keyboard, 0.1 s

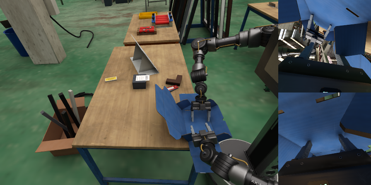R 329 835 662, -3 86 -51, 100 0 -5, 89. L 273 744 538, 6 24 97, -97 23 0, 69. Base. Camera 1633, -6 65 76, 100 9 0

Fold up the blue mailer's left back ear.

L> d6 f2
